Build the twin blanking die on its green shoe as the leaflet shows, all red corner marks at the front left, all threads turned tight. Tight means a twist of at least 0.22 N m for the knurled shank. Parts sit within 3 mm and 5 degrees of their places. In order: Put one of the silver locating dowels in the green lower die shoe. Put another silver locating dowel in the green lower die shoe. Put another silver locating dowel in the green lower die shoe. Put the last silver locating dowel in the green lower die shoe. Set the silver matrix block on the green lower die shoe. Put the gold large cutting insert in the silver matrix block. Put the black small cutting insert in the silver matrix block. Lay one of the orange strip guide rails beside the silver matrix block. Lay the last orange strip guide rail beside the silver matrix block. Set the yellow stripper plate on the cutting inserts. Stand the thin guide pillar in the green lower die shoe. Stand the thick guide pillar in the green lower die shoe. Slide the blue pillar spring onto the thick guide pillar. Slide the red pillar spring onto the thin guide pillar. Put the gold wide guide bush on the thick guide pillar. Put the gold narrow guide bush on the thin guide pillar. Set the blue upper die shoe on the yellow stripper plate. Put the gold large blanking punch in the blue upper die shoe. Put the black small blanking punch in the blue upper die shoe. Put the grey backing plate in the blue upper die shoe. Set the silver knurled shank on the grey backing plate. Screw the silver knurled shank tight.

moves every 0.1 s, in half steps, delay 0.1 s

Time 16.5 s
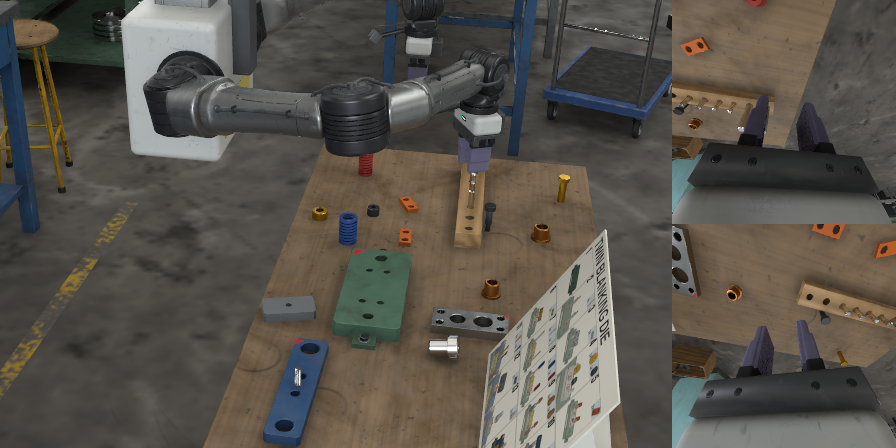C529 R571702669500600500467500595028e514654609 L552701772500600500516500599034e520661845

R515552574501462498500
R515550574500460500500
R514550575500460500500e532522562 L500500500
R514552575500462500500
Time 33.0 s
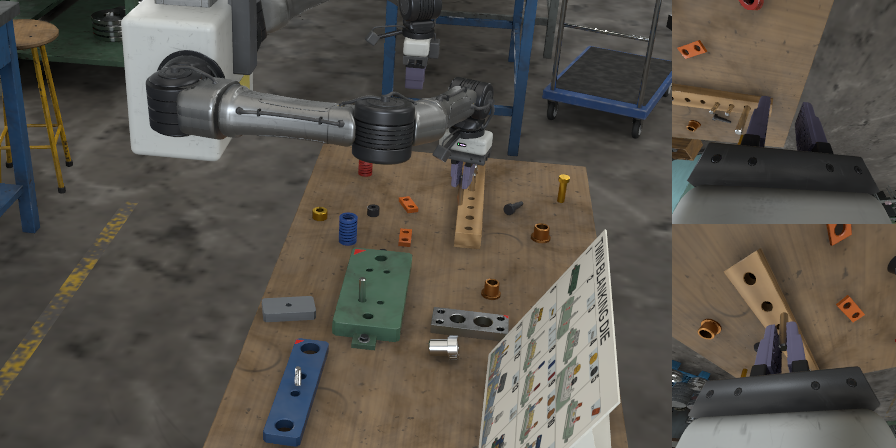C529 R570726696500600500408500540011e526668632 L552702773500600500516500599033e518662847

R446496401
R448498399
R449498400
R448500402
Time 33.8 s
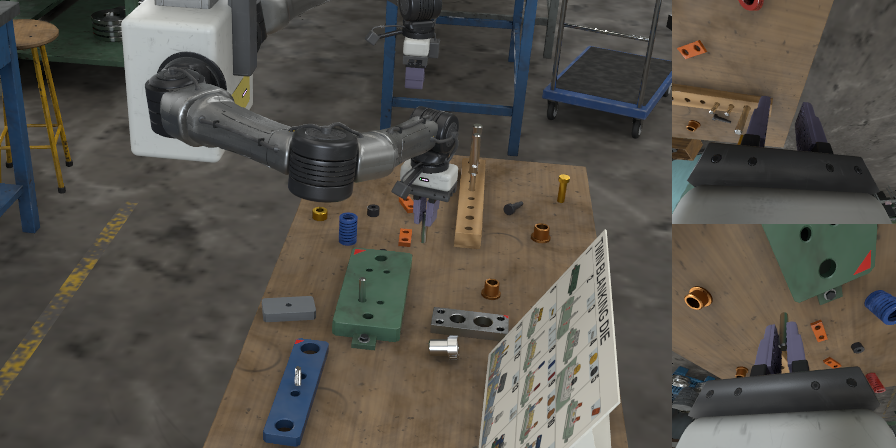C529 R548725655500600500408500540011e501666593 L552702773500600500516500599033e518662847

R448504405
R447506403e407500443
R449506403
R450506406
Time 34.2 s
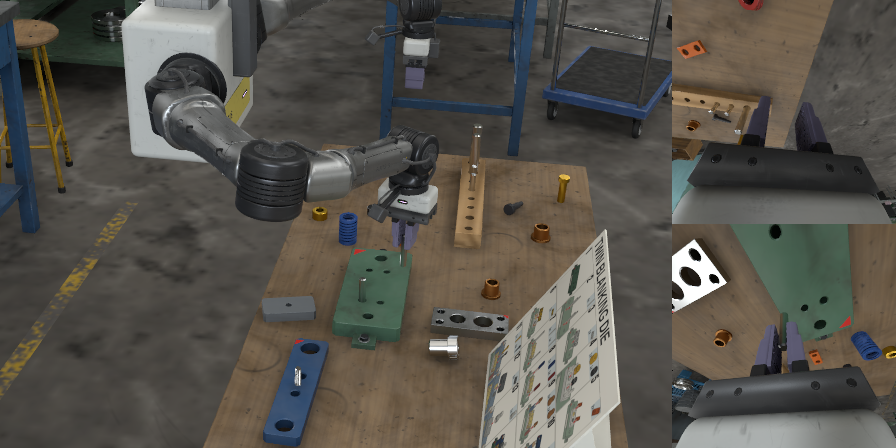C529 R538726635500600500408500540011e483667579 L552702773500600500516500599033e518662847

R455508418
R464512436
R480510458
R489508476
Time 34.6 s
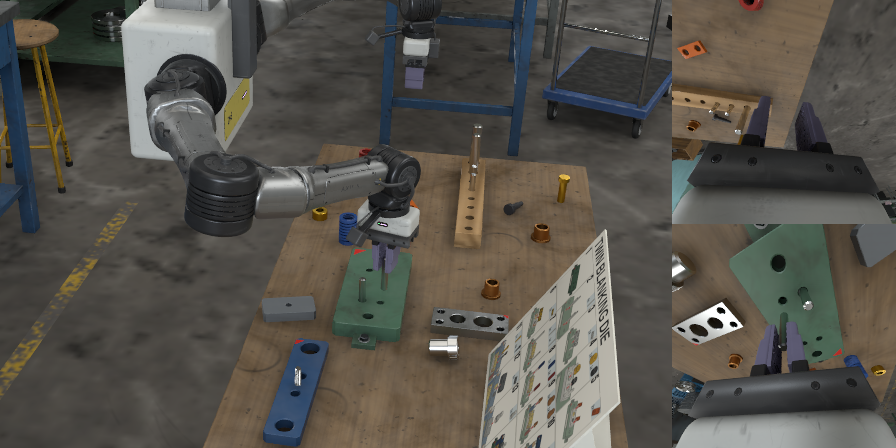C529 R529728619500600500408500540011e465669572 L552702773500600500516500599033e518663847

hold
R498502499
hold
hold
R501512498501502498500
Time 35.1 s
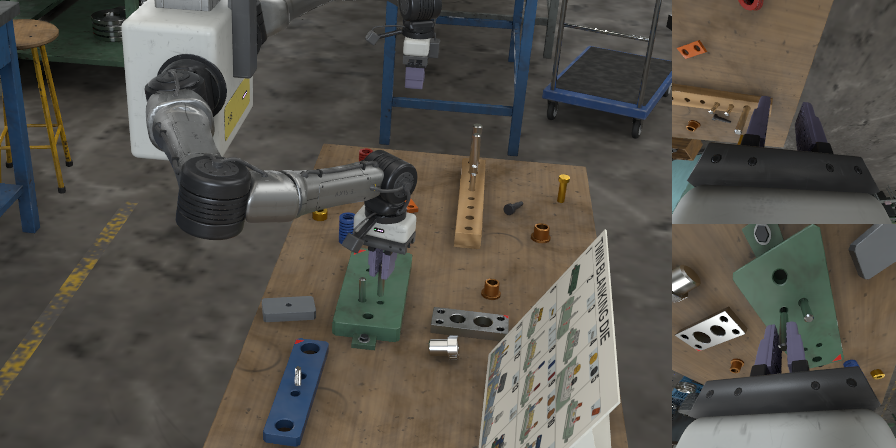C529 R528729617500600500408500540011e462670571 L552702773500600501516500599033e518663847

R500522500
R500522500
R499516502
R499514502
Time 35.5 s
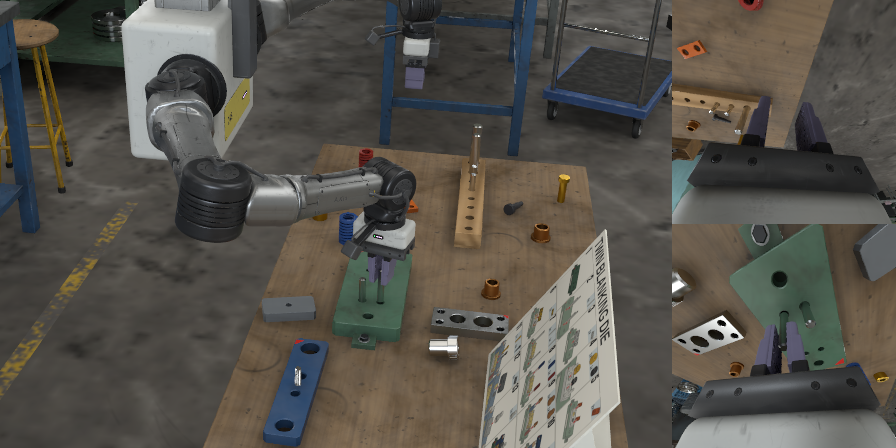C529 R528732617500600501409500541011e462671571 L552702773500600501516499599033e518663847

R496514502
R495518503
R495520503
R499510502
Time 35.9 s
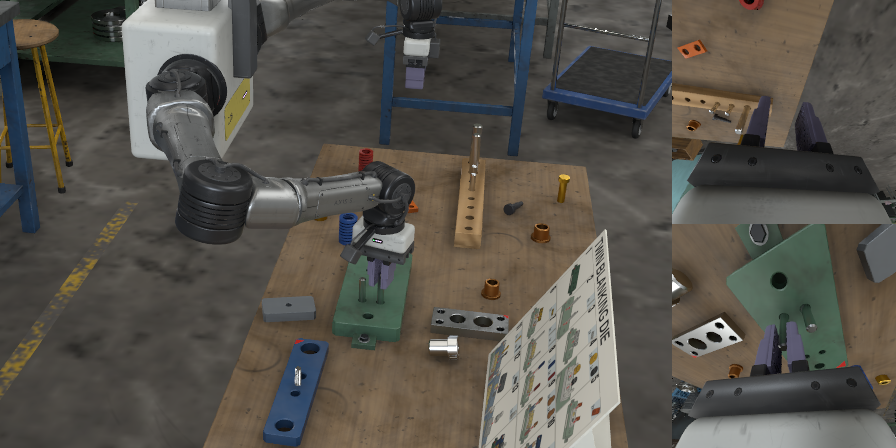C529 R528734617501600500409501541011e462672571 L552702773500600500516500599033e518663847

R501502498500500503510
R501500498
R501500498500500500500
hold
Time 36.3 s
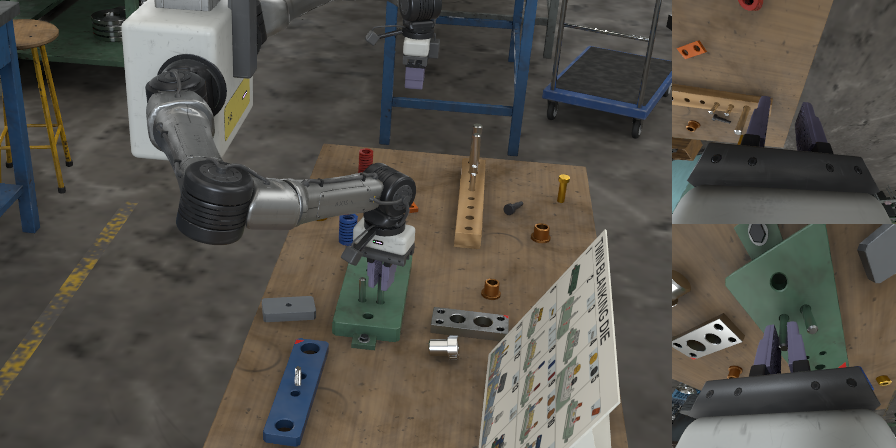C529 R528735617500600500409500541017e463672571 L552702773500600501516499599033e518663847

R500496500
R499474502
R500456500
R501464498
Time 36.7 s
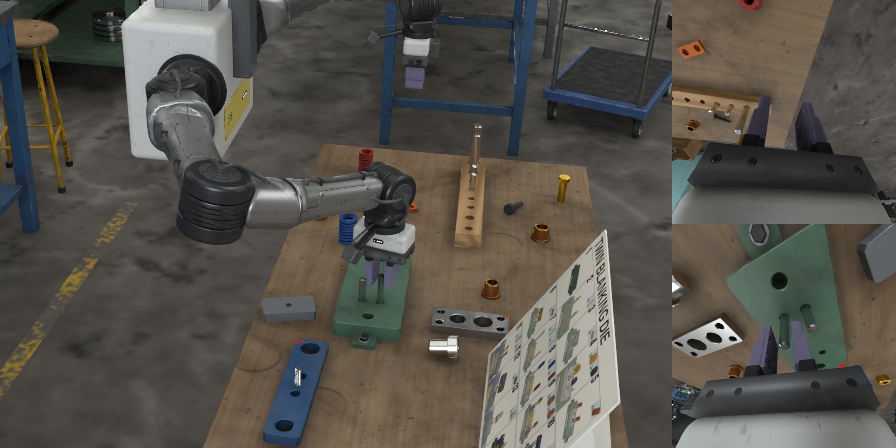C529 R528733617500600501409500541021e462671571 L552702773500600501516499599033e518663847

hold
hold
R499500502500500500479
R500500500
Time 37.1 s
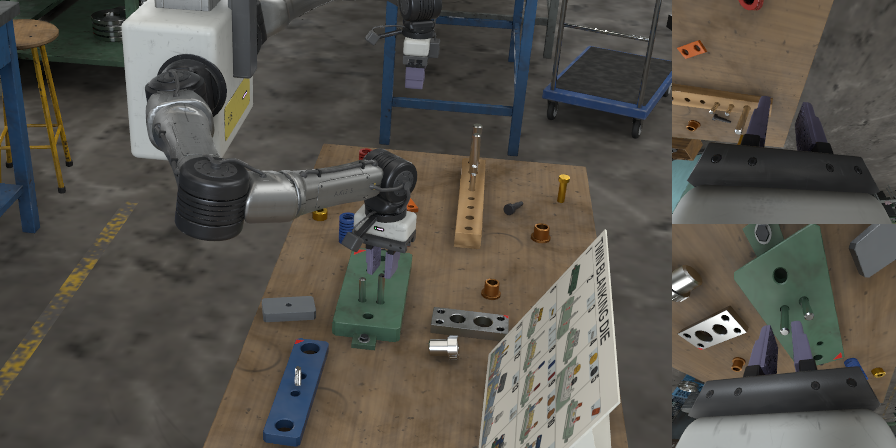C529 R528728617500600500409500541021e462670571 L552702773500600501516499599033e518663847

hold
hold
hold
hold
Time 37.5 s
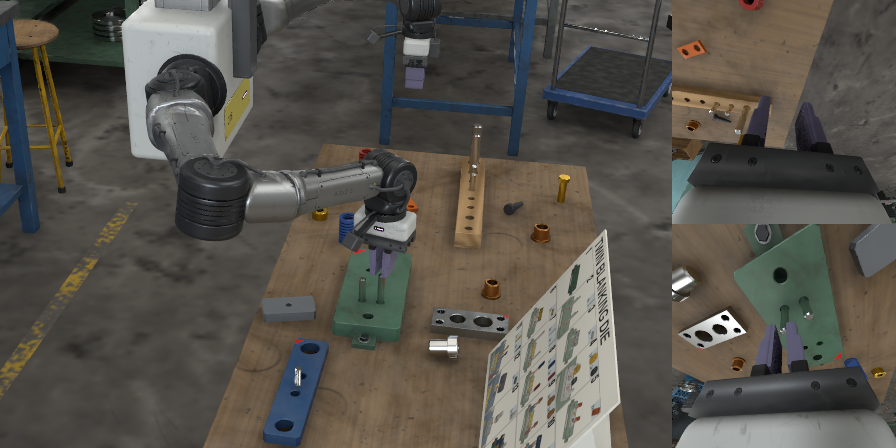C529 R528728617500600500409500541006e462670571 L552702773500600501516499599033e518663847

hold
hold
hold
R500506500
R500512500
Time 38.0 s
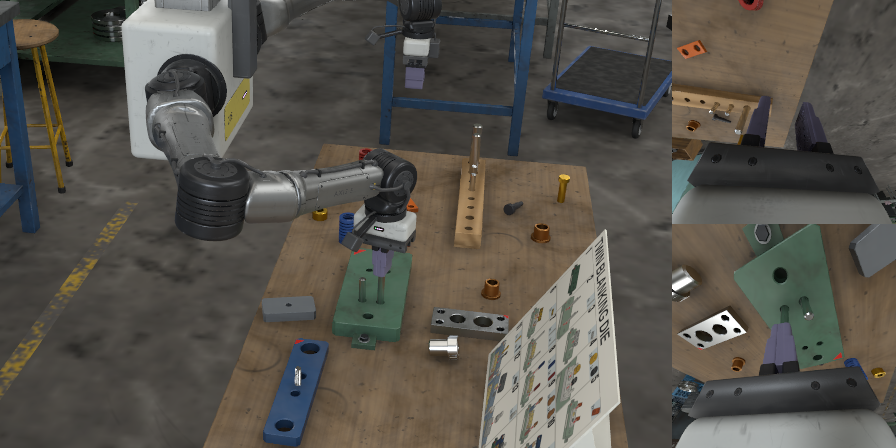C529 R528728617500600500409500541000e462670571 L552702773500600501516499599033e518663847

R496516502
R492518504
R489522504
R488530506
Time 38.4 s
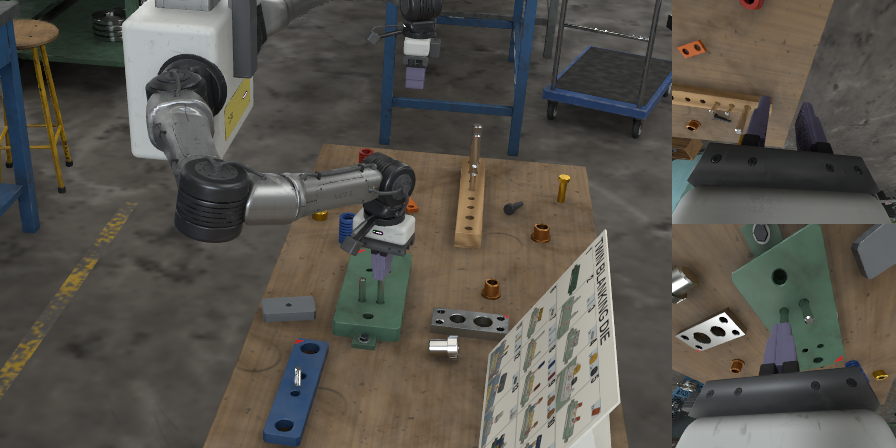C529 R528730617501600500409501541000e461671571 L552702773500600500516500599033e518663847

R489534507
R491538505
R487542507
R483540509
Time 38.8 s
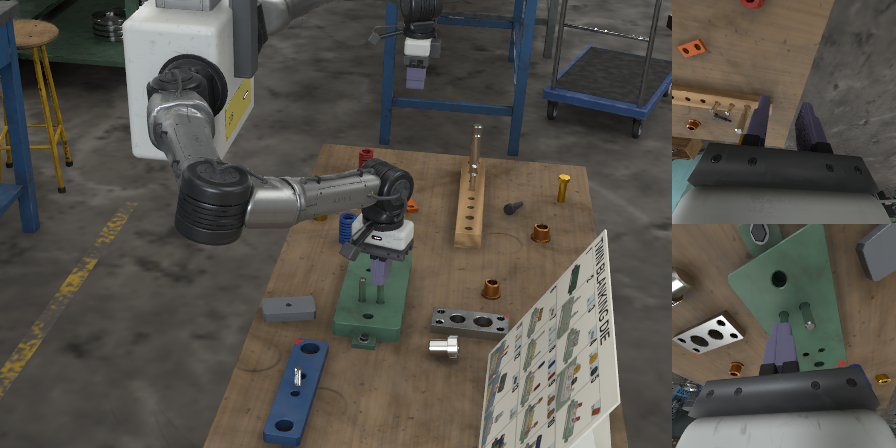C529 R528733617502600500409502541000e461672571 L552702772500600500516500599033e518663847

R481538508
hold
hold
R491520505
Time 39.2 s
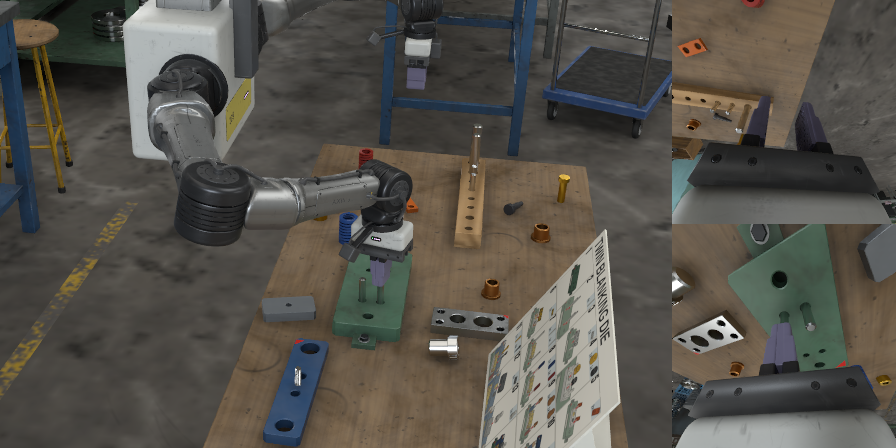C529 R528733617503600500409503541000e461672571 L552702772500600500516500599033e518663847

R497504500e509492502 Le500500500
R499496502
R502486504500500503528
R517478527
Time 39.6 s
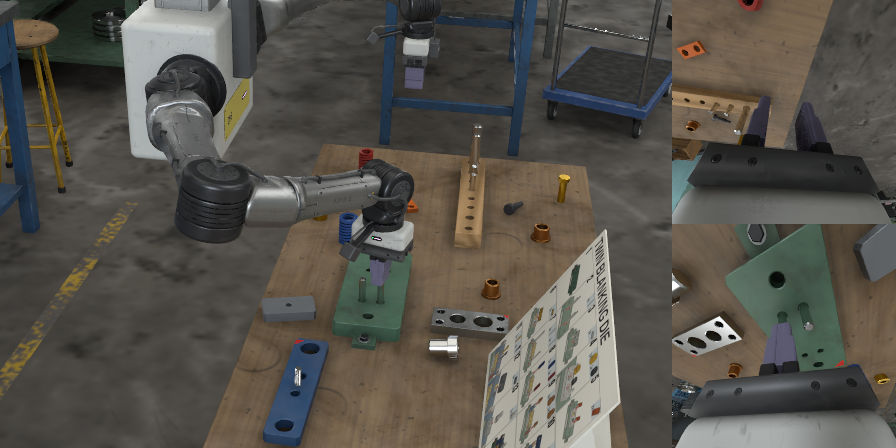C529 R527733618500600500409500541000e462671571 L551702773500600501516499599033e518663847

R532476556
R542482582
R547488594
R549492598e598488548
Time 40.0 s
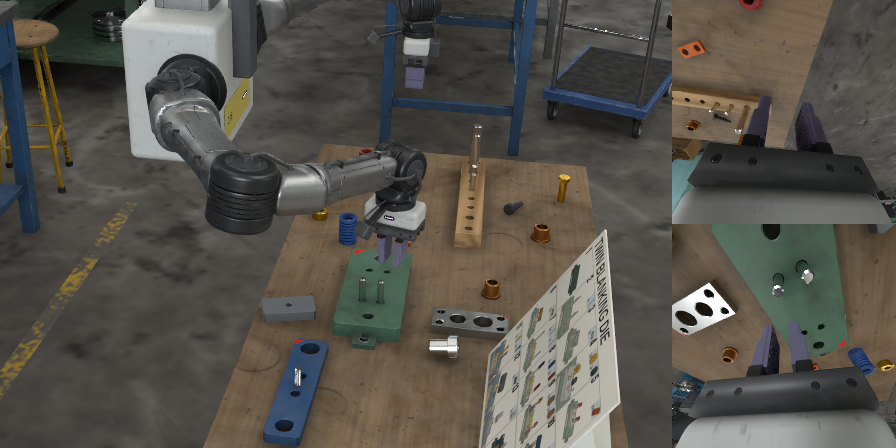C529 R534729630500600500409500541021e472669574 L552702773500600501516499599033e518663847

R549494598e594486552
R551496597
R549498598
R549498598
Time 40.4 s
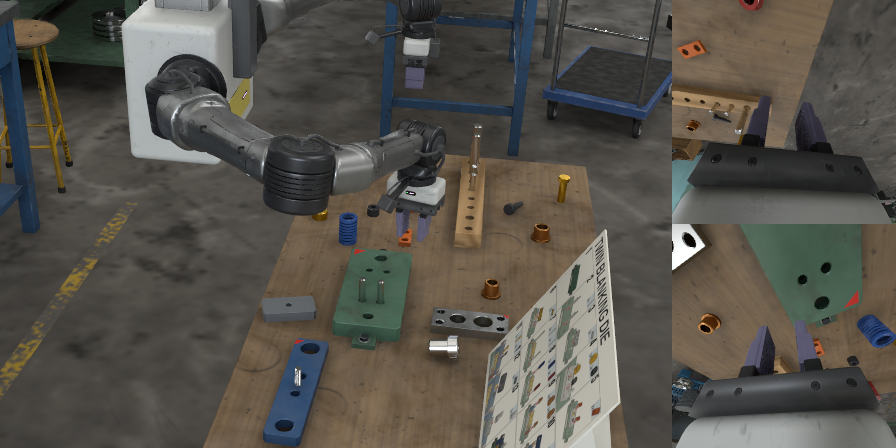C529 R545727651500600500409500541028e492667586 L552702773500600501516499599033e518663847

R549496598
R551498597e574498580
R551500597e569498583
R551500597e562498586
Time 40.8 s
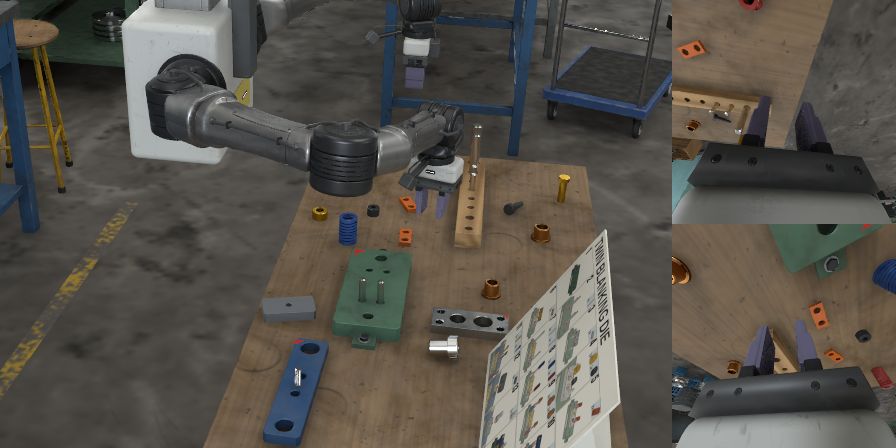C529 R555727671500600500409500541028e509668601 L552702773500600501516499599033e518663847

R549500598e557504589
R549498598e551506592
R549498598e545502595
R551500597
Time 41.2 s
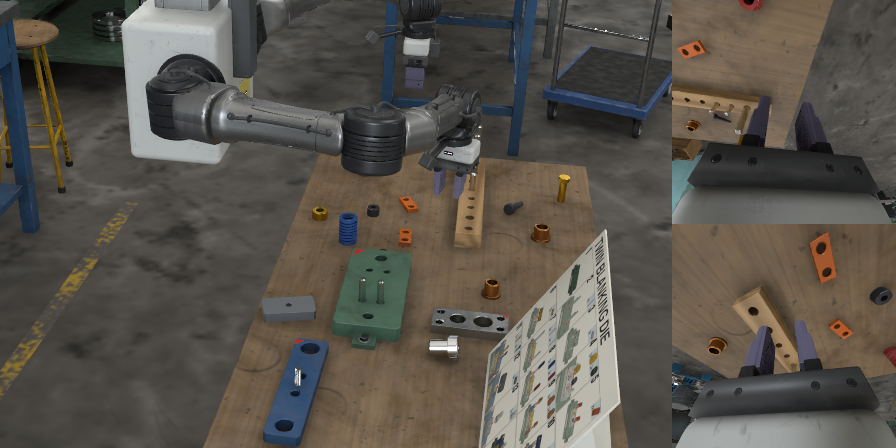C529 R565727692500600500409500541028e522668621 L552702773500600501516499599033e518663847

R551502597
R551500597
R547500594
R540500581
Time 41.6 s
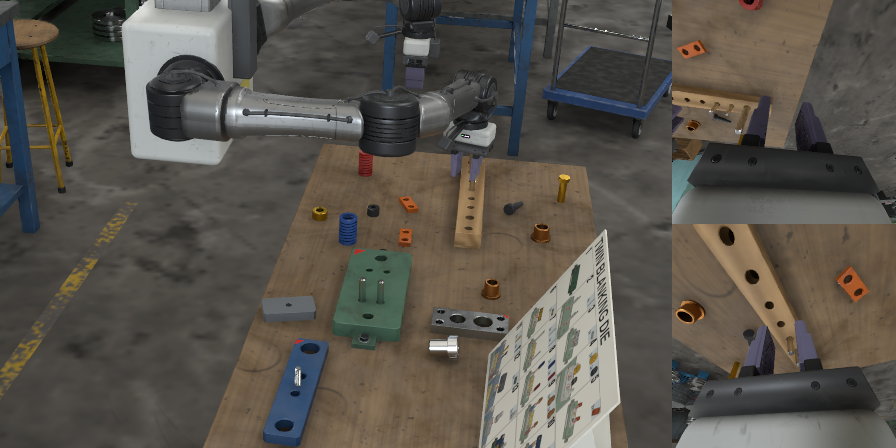C529 R576727712500600500409500541028e529670643 L552702773500600501516499599033e518663847

R531502561e507502577
R521502537
R514500521
R507500508
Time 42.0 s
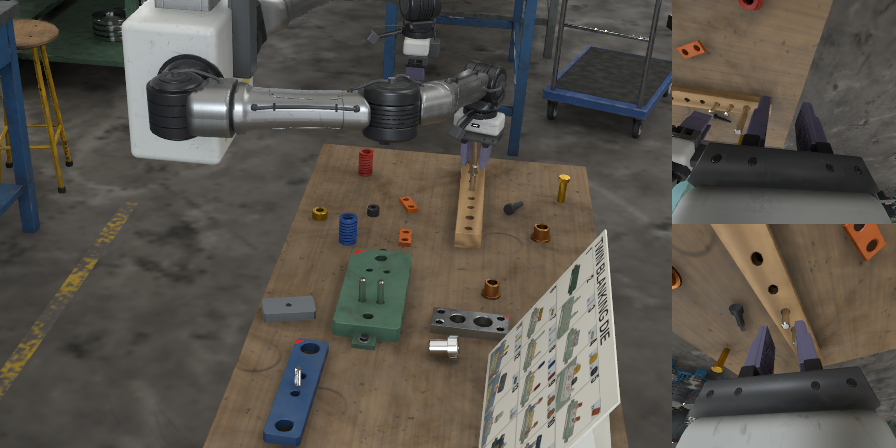C529 R582727724500600500409500541028e531671660 L552702773500600501516499599033e518663847

hold
hold
R497516500
R496534502
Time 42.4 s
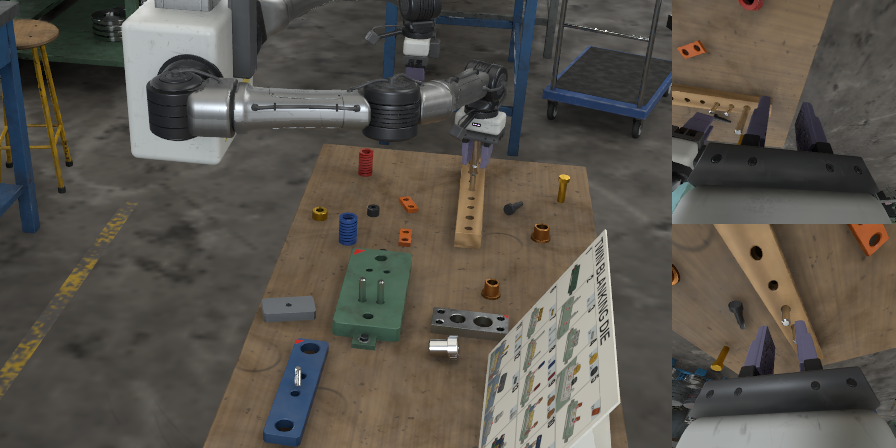C529 R582727725500600500409500541028e531671661 L552702773500600501516499599033e518663847

R496546502
R499546502
R500536500
R501524498
